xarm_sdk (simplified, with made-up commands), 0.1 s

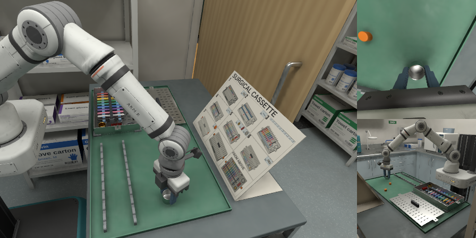R 581 -333 31, 0 0 -100, 39 -92 0, 37. Base. Camera 436 -720 640, 29 75 -60, 95 -29 10
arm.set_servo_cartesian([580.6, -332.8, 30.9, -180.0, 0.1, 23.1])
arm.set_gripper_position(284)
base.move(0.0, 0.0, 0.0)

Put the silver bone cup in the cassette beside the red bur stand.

arm.set_servo_cartesian([580.0, -330.5, 54.7, -180.0, 0.1, 24.1])
arm.set_gripper_position(207)
